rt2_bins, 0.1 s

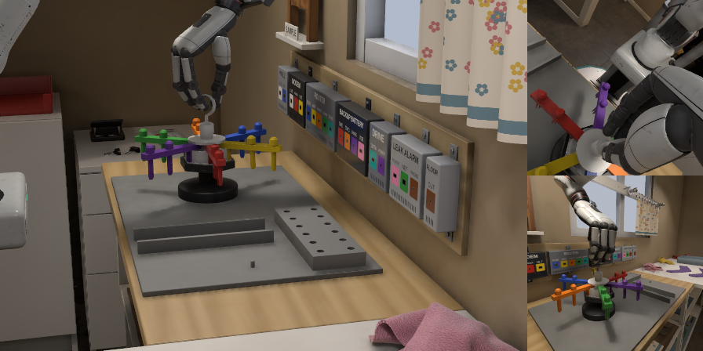R 570 25 218, 9 1 -100, -97 -21 -9, 9, tips 16 48 178, 30 78 178, 6 78 179, -18 72 173, -39 75 155. Base. Camera 243 -1760 583, 23 93 -28, 97 -24 0

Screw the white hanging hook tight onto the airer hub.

0 127 128 128 128 127 117 255 128 128 128 128 128 128 128 128 128 128 128 128 128 128 128 128 128 128
